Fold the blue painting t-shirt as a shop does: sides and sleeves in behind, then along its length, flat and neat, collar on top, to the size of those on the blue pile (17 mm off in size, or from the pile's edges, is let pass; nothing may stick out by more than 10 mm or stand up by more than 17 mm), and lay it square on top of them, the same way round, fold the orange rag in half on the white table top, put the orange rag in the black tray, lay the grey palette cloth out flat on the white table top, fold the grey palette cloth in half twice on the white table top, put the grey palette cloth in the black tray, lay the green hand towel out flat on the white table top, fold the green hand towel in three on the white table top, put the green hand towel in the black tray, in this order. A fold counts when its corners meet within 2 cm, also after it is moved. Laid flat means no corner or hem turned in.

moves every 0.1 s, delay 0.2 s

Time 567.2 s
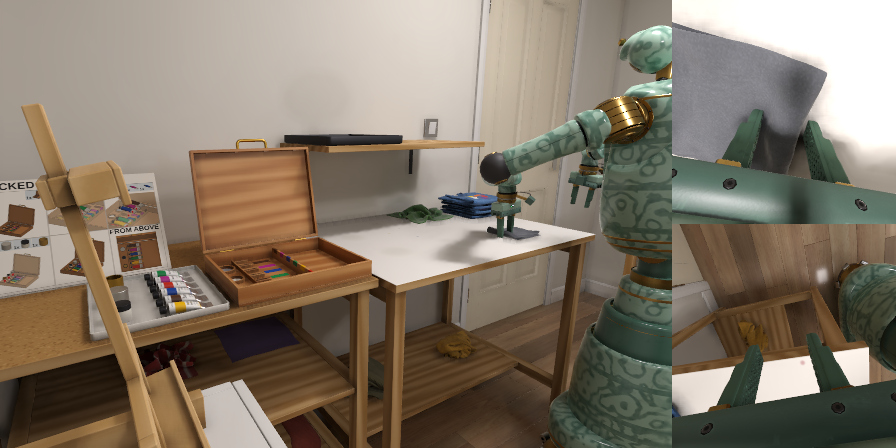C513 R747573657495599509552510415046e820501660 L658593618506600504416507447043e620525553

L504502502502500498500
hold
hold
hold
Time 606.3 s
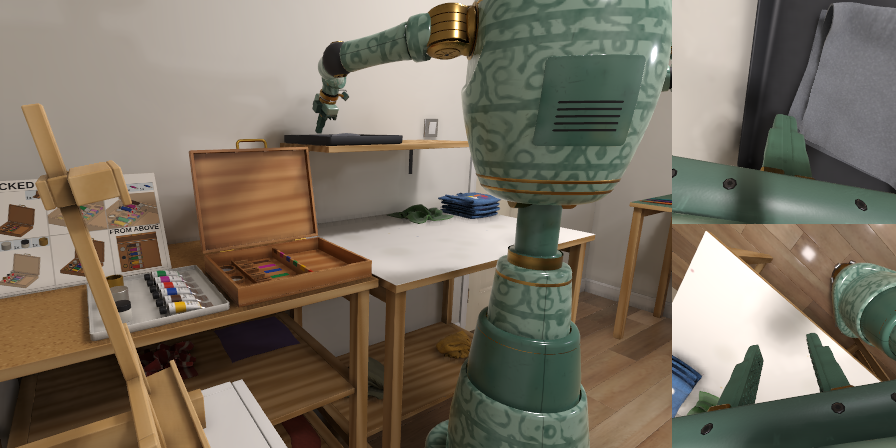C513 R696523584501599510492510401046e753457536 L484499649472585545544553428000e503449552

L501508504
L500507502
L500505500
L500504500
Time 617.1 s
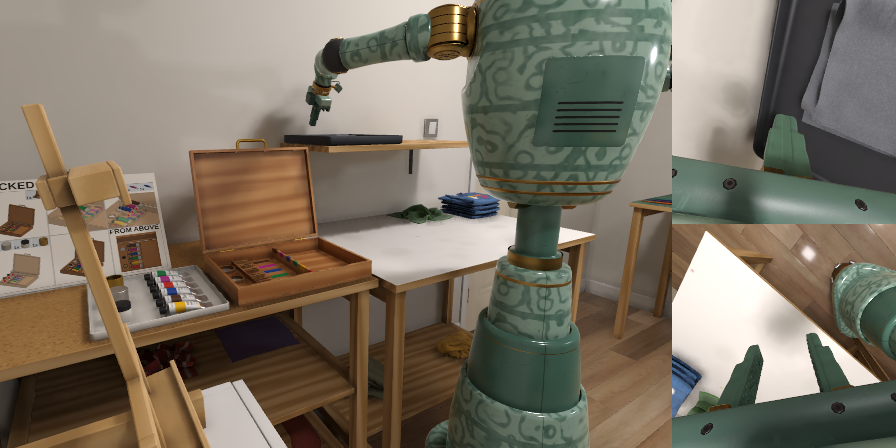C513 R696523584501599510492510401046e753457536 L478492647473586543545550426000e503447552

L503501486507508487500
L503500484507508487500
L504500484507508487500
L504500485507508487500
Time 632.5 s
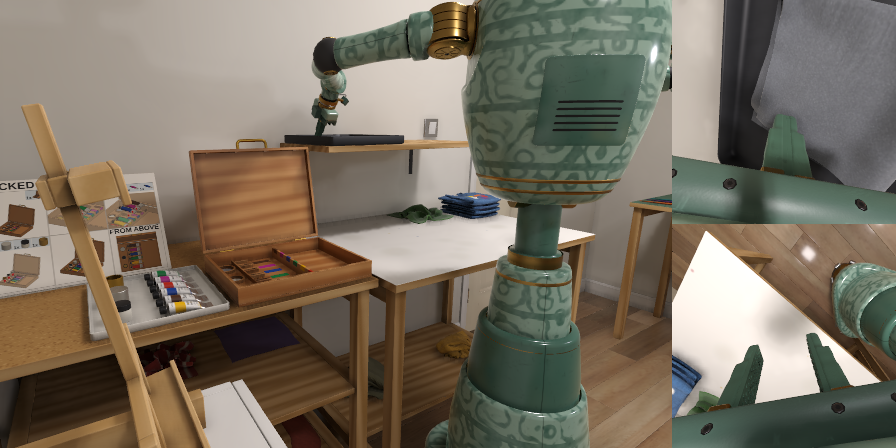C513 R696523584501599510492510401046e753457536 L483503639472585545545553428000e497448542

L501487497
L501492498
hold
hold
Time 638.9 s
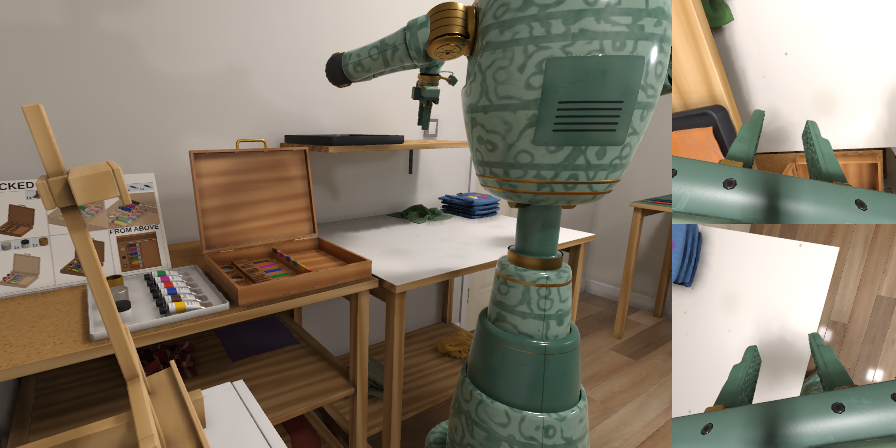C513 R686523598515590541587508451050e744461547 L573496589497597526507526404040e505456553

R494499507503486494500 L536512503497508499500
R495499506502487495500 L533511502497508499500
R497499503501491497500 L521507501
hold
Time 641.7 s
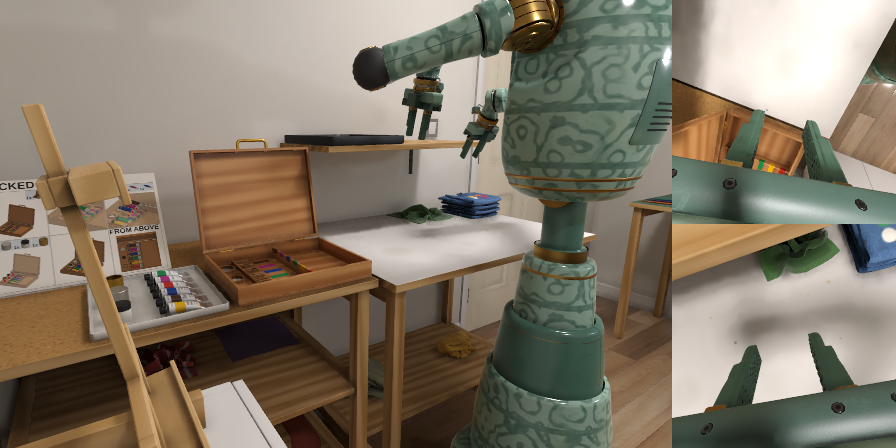C513 R619522624476587544588500548050e701461623 L559502555487598516560521423040e522463492

B501498510
hold
hold
L501499499
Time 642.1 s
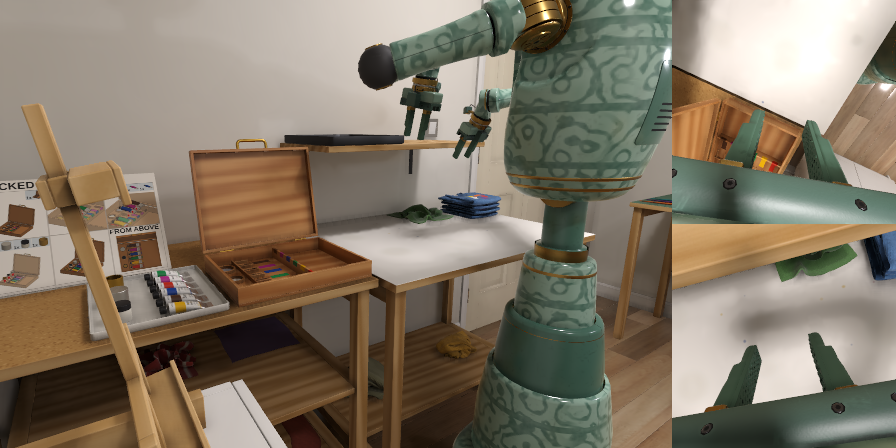C513 R614522624474587542585500553050e694461629 L557502552486598515564521426040e525463484

hold
hold
hold
hold
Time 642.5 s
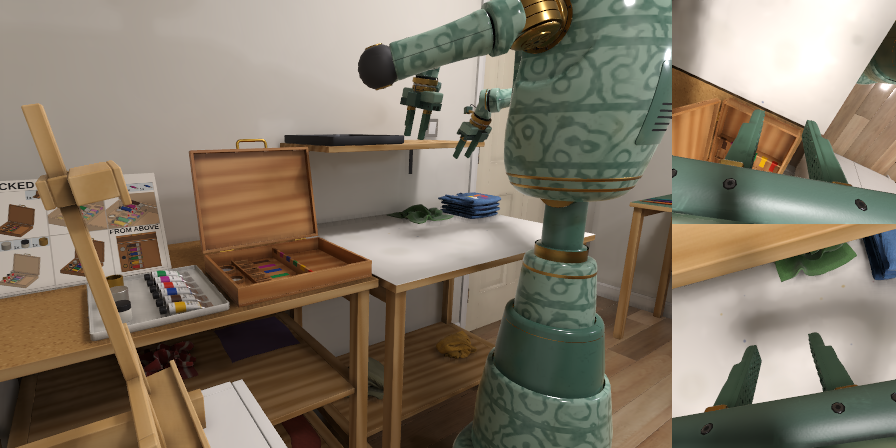C513 R614522624474587542585500553050e694461628 L557502552486598516564521426040e525463485

hold
R500502500 L500502500
R500507500e500509500 L500507500e497497500
R500512500e501516500 L500512500e495498500
R500517500e501521500 L500517500e495504501
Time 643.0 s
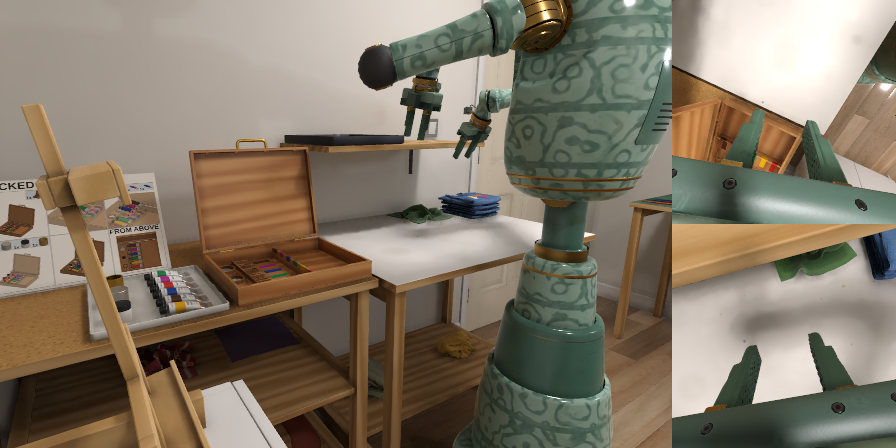C513 R614523624474587542585500553050e694461628 L557503552487598516564521426040e525463485

R500521500e500524500 L500521500e496510501
R501527499e500527500 L500526499e496514500
R501524500e500526501 L500524499e497515501
R500521500e500524501 L500521500e497516502
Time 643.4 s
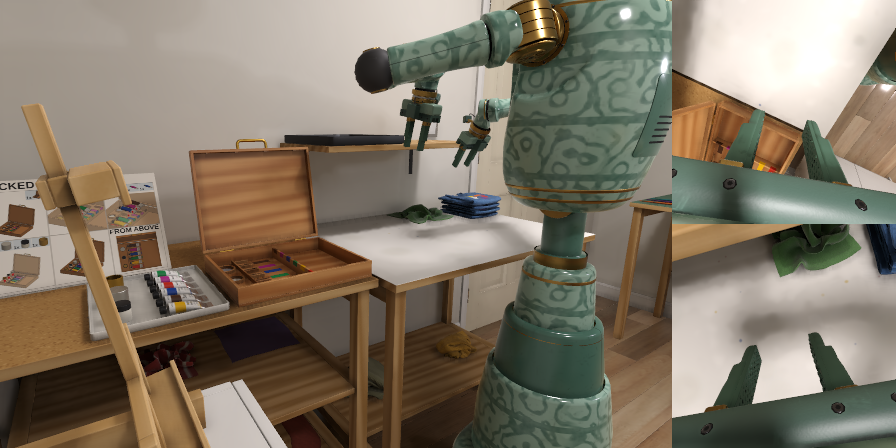C513 R614531624474587542585500553050e694470628 L557511552486598516564521426040e523465485

R500521499e499524501 L500521500e497516502
R500522499e499524501 L500521500e497516502
R500520500e499522502 L500520500e497516502
R500520500e499522502 L500520499e497516502
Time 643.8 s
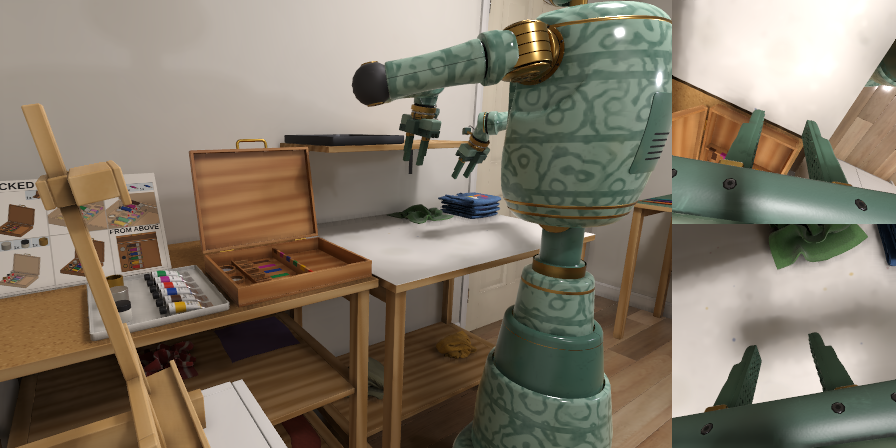C513 R614541624474587542585500553050e694481629 L557521552486598516564521426040e522472485

R500521500e499524502 L501521499e497517502
R500520500e499524502 L501520500e497517503
R501520500e499523502 L500520500e497517503
R501520499e499523502 L500520500e497517503
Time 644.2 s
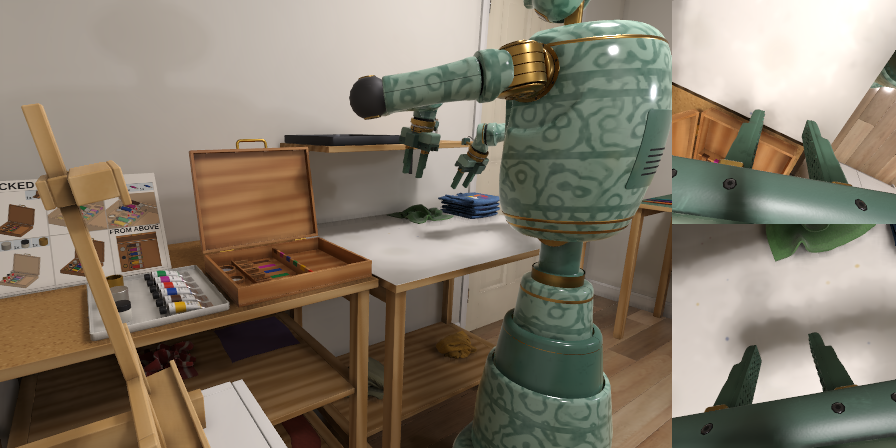C513 R614550624474587542585500553050e694491630 L557530552486598516564521426040e521479486

R500520499e499523502 L500520499e497517503
R500520500e499523503 L500519499e496516503
R500521500e499524503 L500520500e496517504
R500521500e499525503 L501522500e496518504
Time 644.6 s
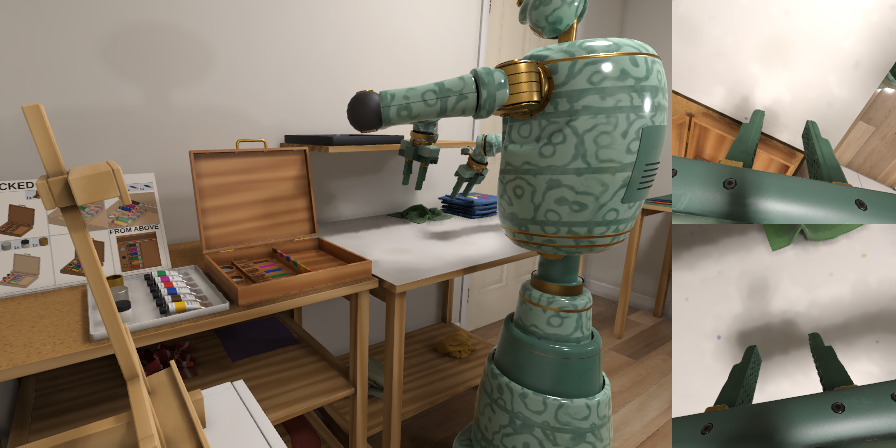C513 R614559624474587542585500553050e694501631 L557539552486598516564521426040e519487487

R500520500e499525503 L500521500e496517504
R501519500e499524503 L500518499e496515504
R501516499e499523504 L500515499e495513504
R500510499e499517503 L501510499e496508504
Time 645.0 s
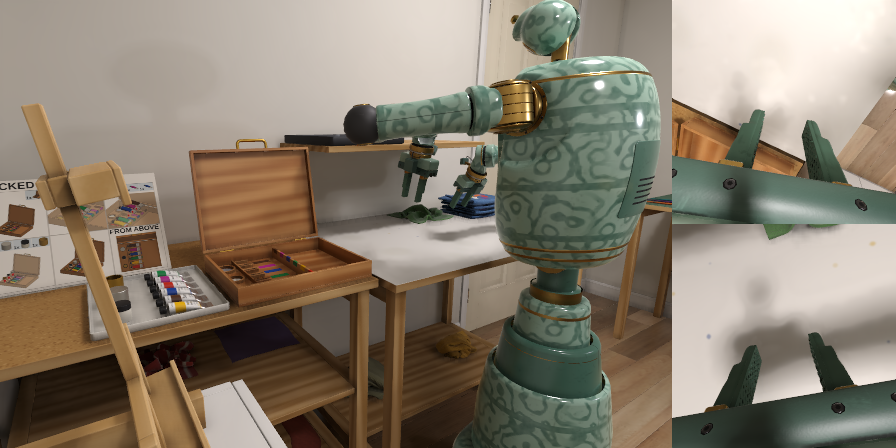C513 R614568624474587542585500553050e693511632 L557548552486598516564521426040e517494489

R500504500e499509501 L501505500e498501502
hold
hold
L500500499
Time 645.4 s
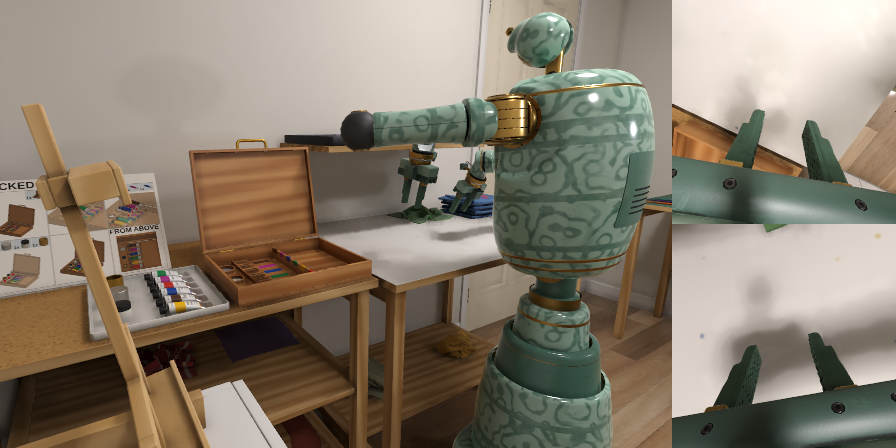C513 R614572624474587542585500553050e693518633 L557552552486598516564521426040e516497490

hold
L500500500
R501505506502500501500
R502511515504500502500
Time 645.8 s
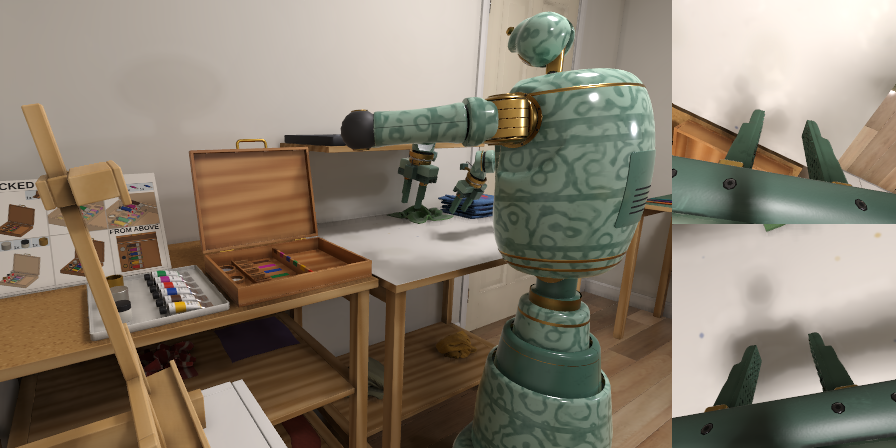C513 R614572624474587542585500553050e693518633 L557552552487598516564521426040e516497490

R503515521505500503500
R503515523505500504500
R503515522506499503500
R503515522506499503500
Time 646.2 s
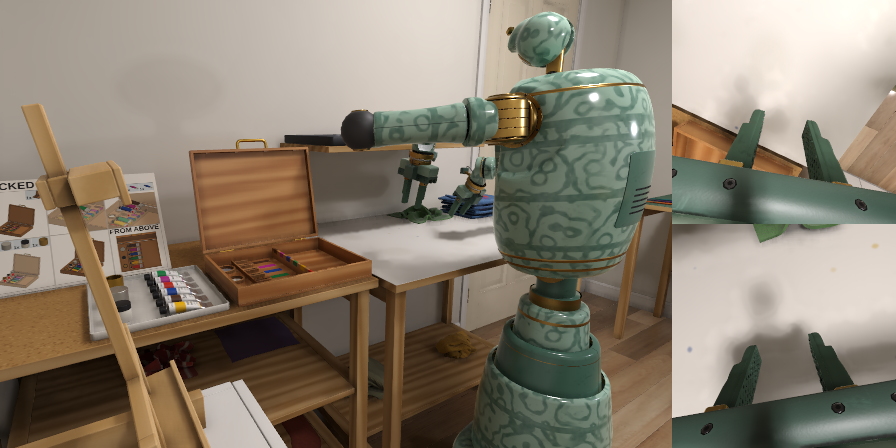C513 R615577631471583547585500552050e696520632 L557552552487598516564521426040e516497490

R499511524504500503500
R494506527502500502500
R491503530501500501500
R490501531
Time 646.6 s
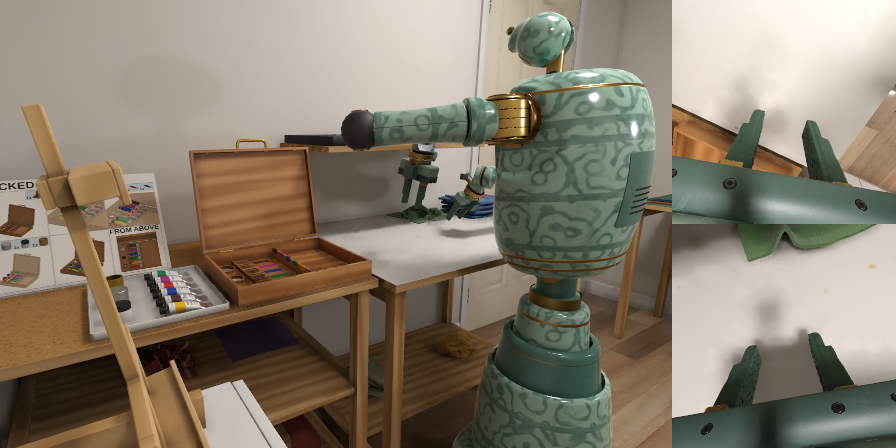C513 R615582641468579552585500553050e700521631 L557552552486598516564521426040e516497490

R490501530501500501500
R490501530
R490501530501500501500
R490501531501500501500
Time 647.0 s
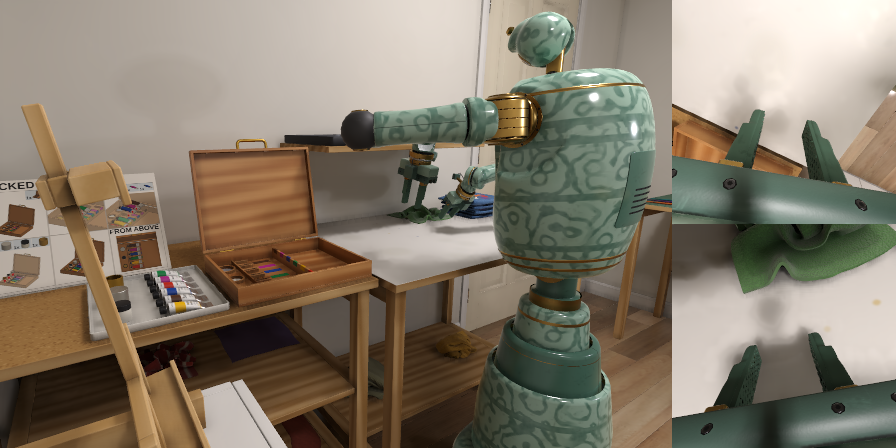C513 R610584654467578553585500553050e698520632 L557552552486598516564521426040e516497490

R491502530
R491501530501500500500
R493500521
hold
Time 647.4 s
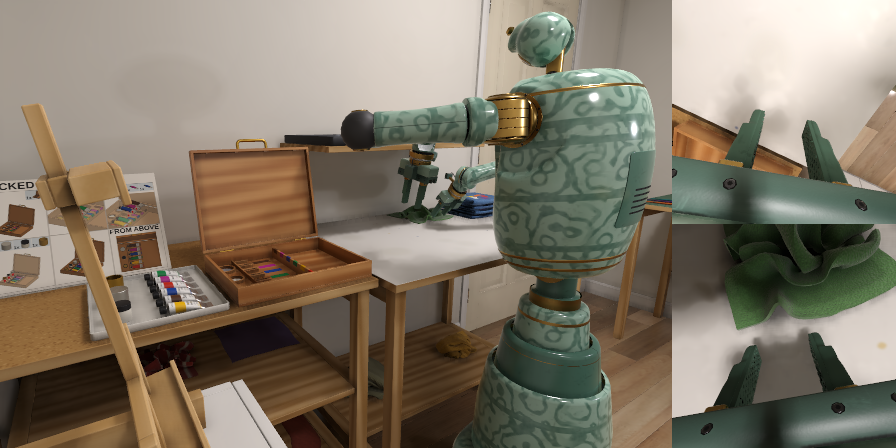C513 R606584667466577554585500553050e694519633 L557552552486598516564521426040e516497490

hold
hold
hold
hold
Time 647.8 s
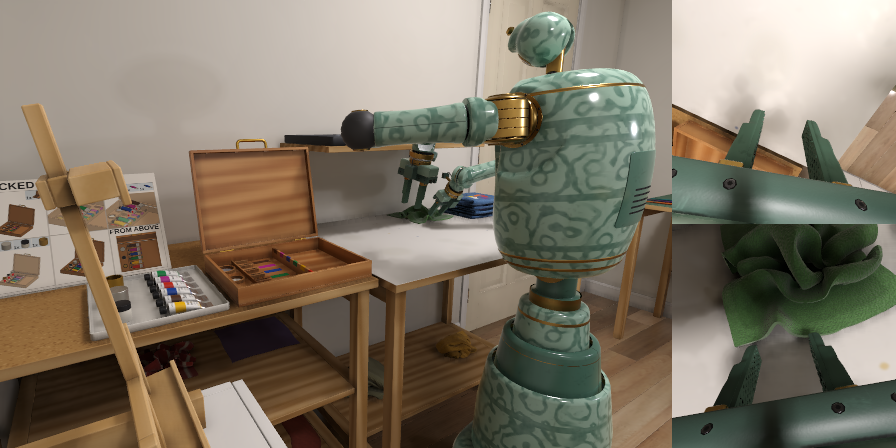C513 R604584671466577554585500553050e691519633 L557552552486598516564521426040e516497490

R497502503500500500496
R494503506
R492503508
R493503508
R493502508
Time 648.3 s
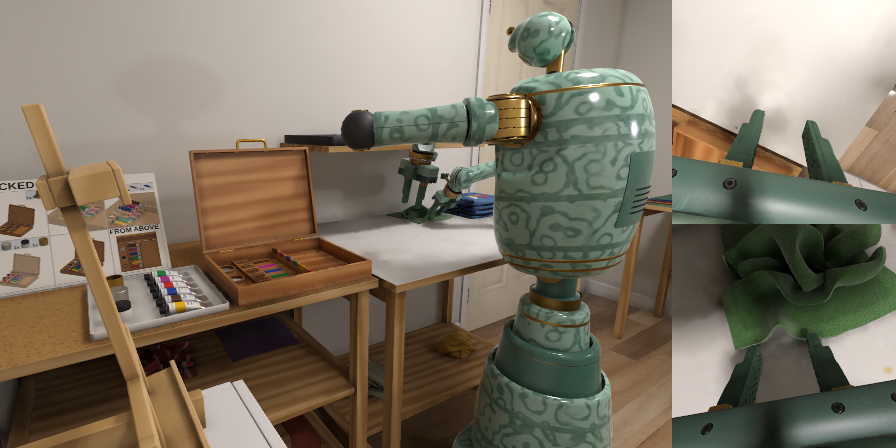C513 R603585672466577554585500553046e690519633 L557552552486598516564521426040e516497490

R493502507
R495504506
R497505505
R498505504
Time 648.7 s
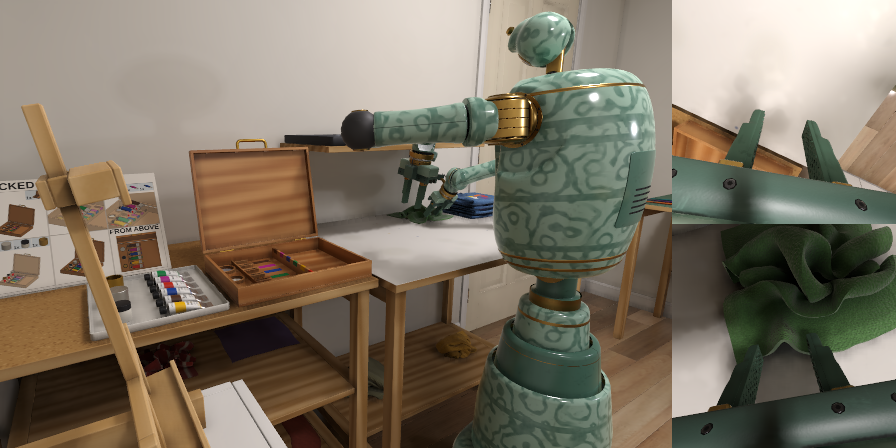C513 R600587676466577554585500553046e686520633 L557552552486598516564521426040e516497490

R498505504
R497506504
R498505503
R499503502
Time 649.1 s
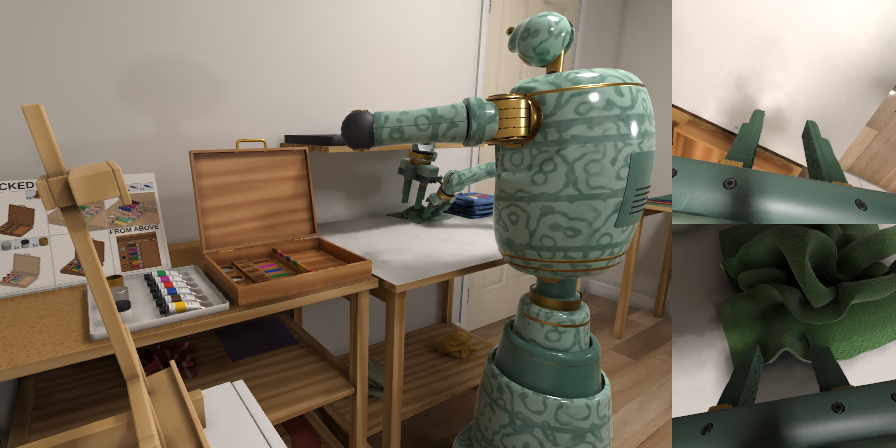C513 R598589678466577554585500553046e683521632 L557552552486598516564521426040e516497490

hold
hold
hold
hold
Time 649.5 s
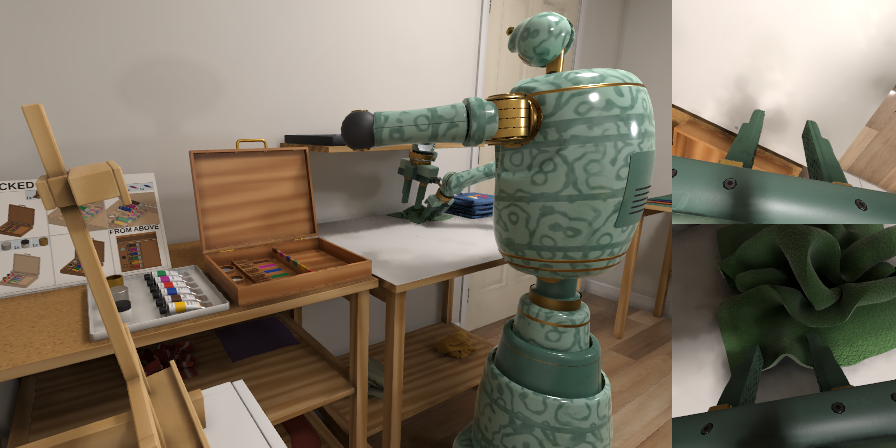C513 R598591679466577554585500553046e682522632 L557552552487598516564521426040e516497490

R501500499501500500494
hold
R500499500500500500494
hold
R500499500500500501494
hold
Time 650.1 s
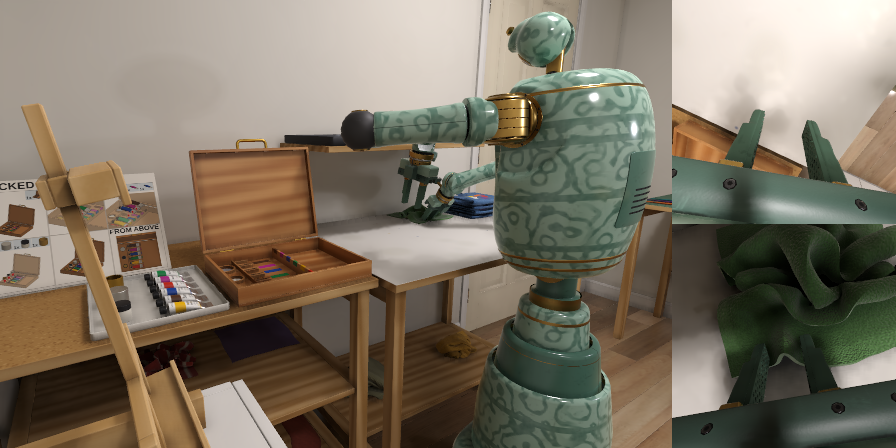C513 R598591679466577555585499553033e682522632 L557552552487598516564521426040e516497490

R500500499500500500494
hold
R500499500500500500494
hold
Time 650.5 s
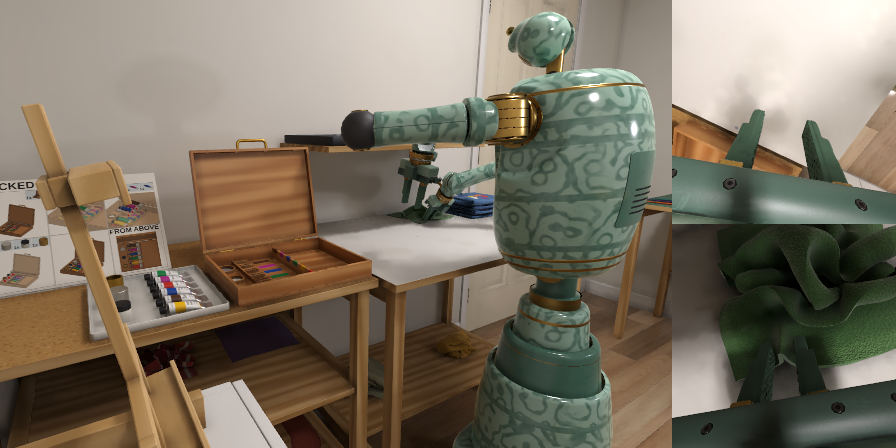C513 R598591679466577555585500553021e682522632 L557552552487598516564521426040e516497490

R501499500500500500495
hold
R500500499500500500497
hold
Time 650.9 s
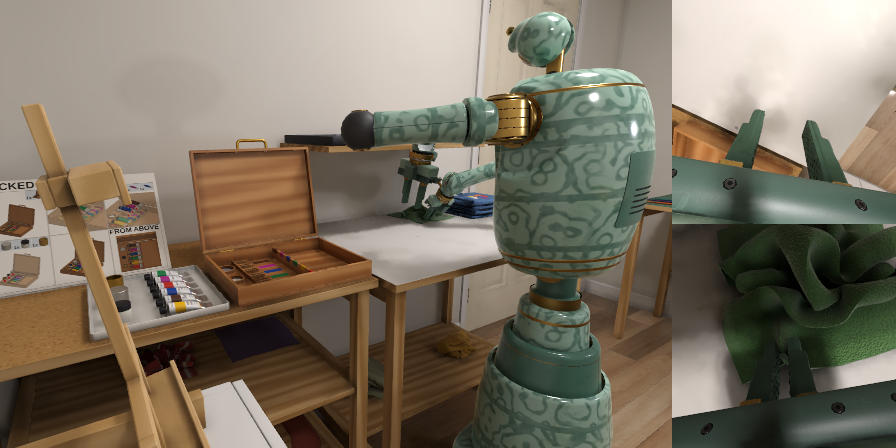C513 R598591679466577555585500553011e682522632 L557552552487598516564521426040e516497490

R500500499500500500497
hold
hold
R500499500
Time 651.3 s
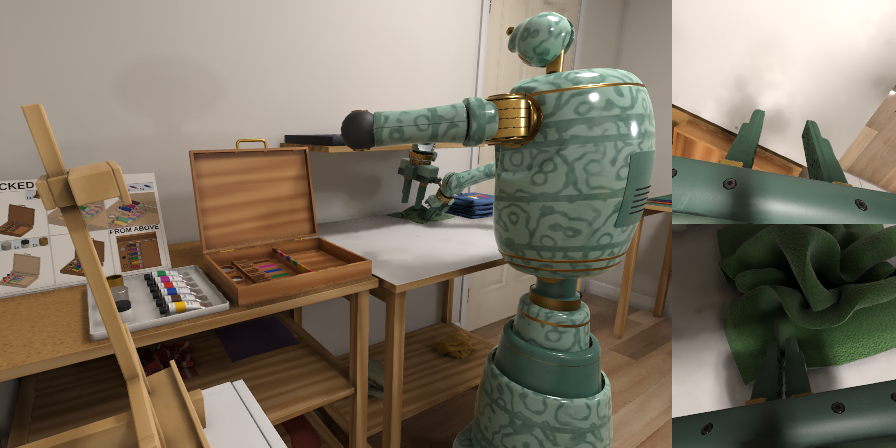C513 R598591679466577555585500553005e682522632 L557552552487598516564521426040e516497490

hold
R500499500500500500504
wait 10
R500499488
R499499477
R498499473
R497499473
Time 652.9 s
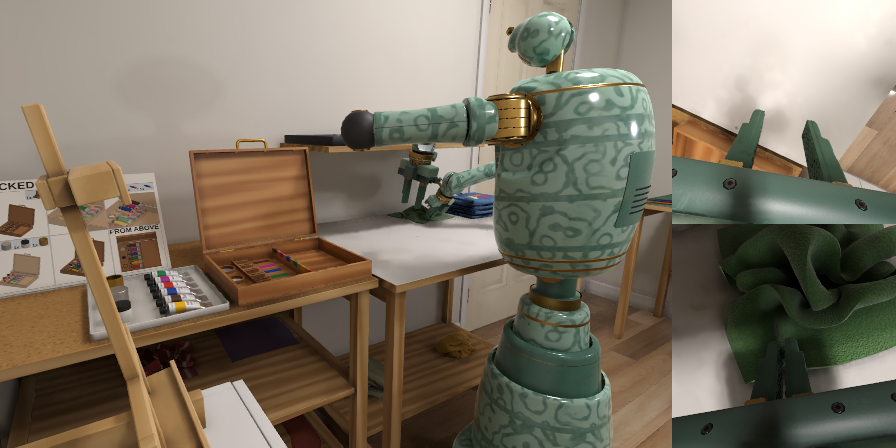C513 R598591677466577554585500553005e682522632 L557552552487598516564521426040e516497490

R498499473
R498499473
R499499472499500500500
R501499471498500499500
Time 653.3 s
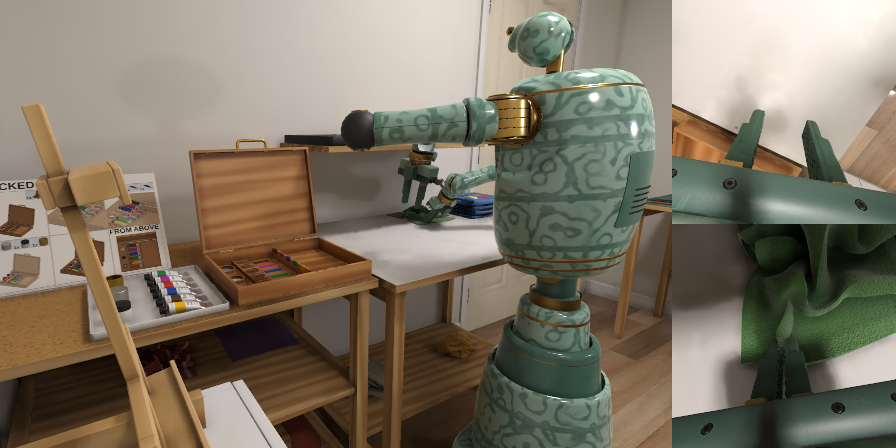C513 R597590665466577555585500553005e684524631 L557552552487598516564521426040e516497490

R502500471e500501500
R501500471498500499500
R501499471
R502499470498500499500
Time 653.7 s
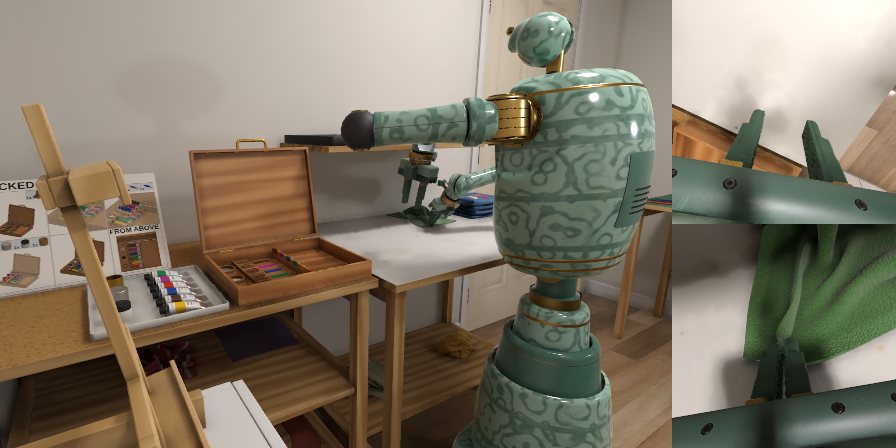C513 R597590653467578553585500553005e684526630 L557552552487598516564521426040e516497490

R502500471498500499500
R501500471498500498500
R501500470
R502500470498500499500
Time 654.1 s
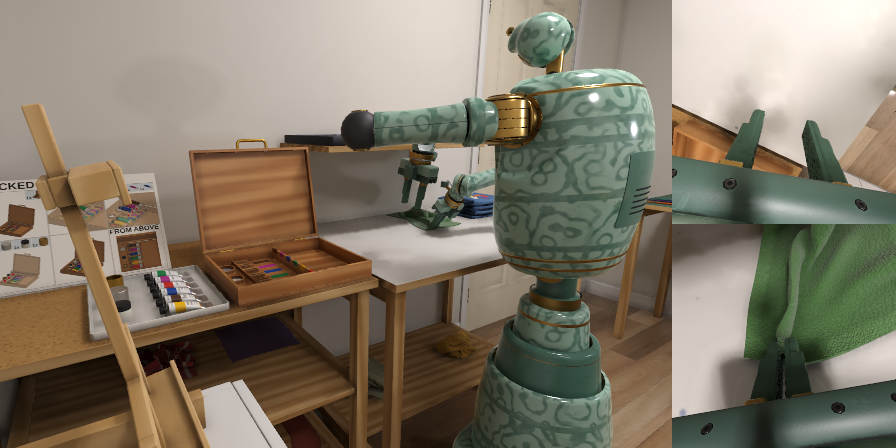C513 R598590641468579552585500553005e684528630 L557552552487598516564521426040e516497490

R504500471498500499500
R507500473497500498500
R508500473497500498500
R508500473497500498500
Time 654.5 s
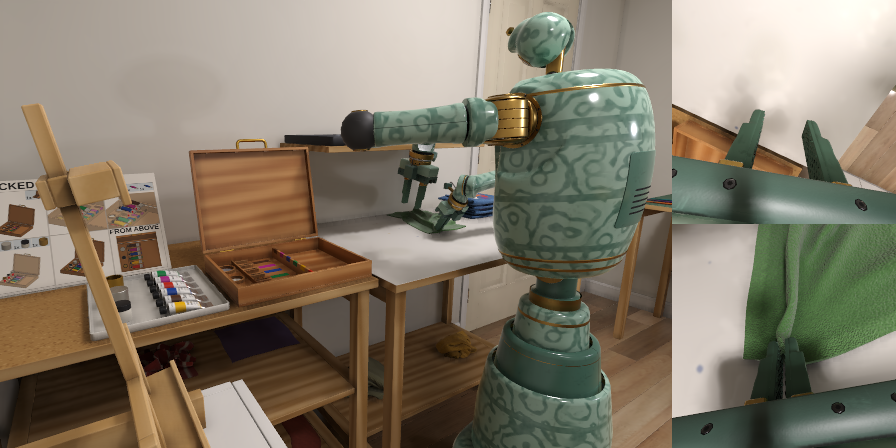C513 R599590629469581550585500553005e682531628 L557552552487598516564521426040e516497490

R509500473497500498500
R509500473497500498500
R508500473
R508500473498500498500
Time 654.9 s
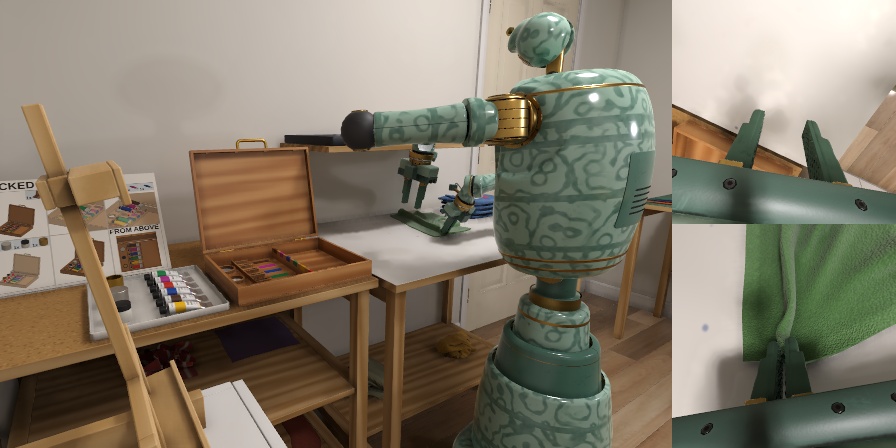C513 R603590617471584546585500553005e682534626 L557552552487598516564521426040e516497490

R509500473497500498500
R509500473497500498500
R508500473497500498500
R508500475497500499500
